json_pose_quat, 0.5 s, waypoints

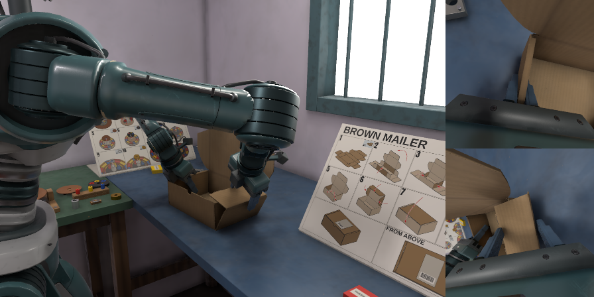R 493 -4 82, 16 56 -81, 17 -83 -54, 70. L 442 230 28, 50 12 -86, 21 -98 -1, 9. Base. Camera 29 -802 451, 44 86 -25, 89 -46 -2
{"right": {"position": [0.493, -0.004, 0.082], "rotation": [0.288, -0.950, -0.059, -0.101], "gripper": 0.070}, "left": {"position": [0.442, 0.230, 0.028], "rotation": [0.034, -0.959, -0.100, -0.263], "gripper": 0.009}, "base": [0.000, 0.000, 0.000]}

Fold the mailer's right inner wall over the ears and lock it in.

{"right": {"position": [0.486, 0.028, 0.081], "rotation": [0.149, -0.976, -0.083, -0.135], "gripper": 0.057}, "left": {"position": [0.443, 0.230, 0.026], "rotation": [0.037, -0.958, -0.100, -0.267], "gripper": 0.008}}
